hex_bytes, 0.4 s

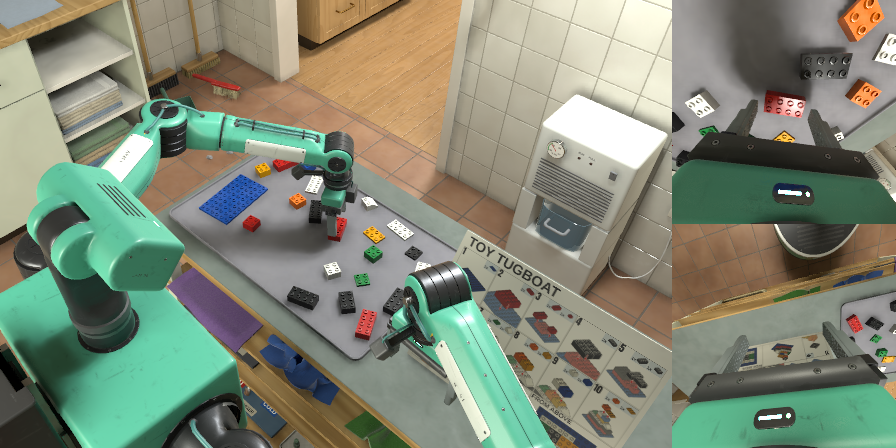R 145 903 540, 0 100 0, -69 0 72, 110. L 12 1107 1081, 0 100 0, 27 0 96, 75. Base. Camera 1158, 1 72 69, 100 -1 0

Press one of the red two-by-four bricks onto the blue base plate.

80080080080080080000080180190E800800800517800800800
